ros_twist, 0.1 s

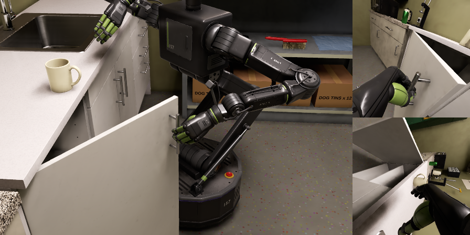R 367 -140 1014, 53 -49 -69, 58 81 -13, 92, tips 15 -7 125, 21 100 125, 4 100 126, -13 101 122, -28 100 105. L 357 285 769, 28 -77 -58, -94 -34 0, 0, tips 13 -40 123, 18 -47 123, 2 -53 125, -13 -54 122, -28 -50 110. Camera 1033 1105 1499, -54 -65 -54, -77 64 -1

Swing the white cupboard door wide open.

right_twist: {linear: {x: -0.002, y: 0.002, z: 0.001}, angular: {x: 0.00, y: 0.00, z: 0.00}}
right_gripper: {position: 0.093}
right_thumb: {thumb_x: 0.000, thumb_y: 0.000, thumb_z: 0.000}
right_index: {index_x: 0.000, index_y: 0.000, index_z: 0.000}
right_middle: {middle_x: 0.000, middle_y: 0.000, middle_z: 0.000}
right_ring: {ring_x: 0.000, ring_y: 0.000, ring_z: 0.000}
right_little: {little_x: 0.000, little_y: 0.000, little_z: 0.000}
left_twist: {linear: {x: 0.011, y: 0.229, z: 0.004}, angular: {x: 0.04, y: 0.02, z: 0.34}}
left_gripper: {position: 0.000}
left_thumb: {thumb_x: 0.000, thumb_y: 0.000, thumb_z: 0.000}
left_index: {index_x: 0.000, index_y: 0.000, index_z: 0.000}
left_middle: {middle_x: 0.000, middle_y: 0.000, middle_z: 0.000}
left_ring: {ring_x: 0.000, ring_y: 0.000, ring_z: 0.000}
left_little: {little_x: 0.000, little_y: 0.000, little_z: 0.000}
